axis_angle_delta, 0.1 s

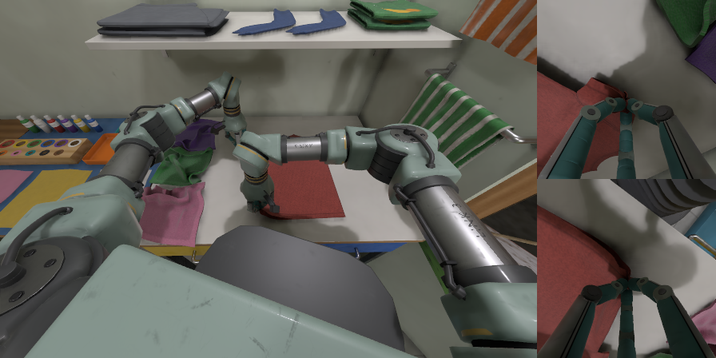R 363 144 800, 0 0 -100, -34 94 0, 2, tips 0 -6 147, 8 7 148, -9 6 147. L 613 327 800, 0 0 -100, -6 100 0, 2, tips 0 8 147, 8 -5 147, -7 -5 148. Base. Head 18 52. Camera 98 25 1313, 58 19 -79, 31 -95 0

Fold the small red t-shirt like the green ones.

right position: 0.0 0.0 0.0; gripper: 2.5; thumb: 0.0 2.3 -1.5; index: -2.7 -1.8 -2.2; middle: 2.8 -1.7 -2.2
left position: 0.0 0.0 0.0; gripper: 2.7; thumb: 0.0 -2.3 -1.5; index: -2.9 1.6 -2.2; middle: 3.0 1.8 -2.4
base: -0.2 0.8 0.0
head: -0.1 0.0
